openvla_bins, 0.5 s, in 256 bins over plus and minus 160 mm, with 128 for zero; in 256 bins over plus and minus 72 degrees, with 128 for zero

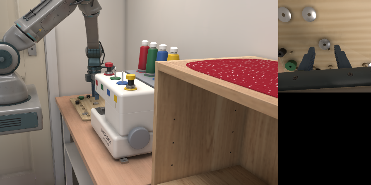R -219 16 1426, -1 96 28, 40 26 -88, 41. Camera 1160, 2 -96 -27

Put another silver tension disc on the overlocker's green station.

128 149 134 128 128 128 95
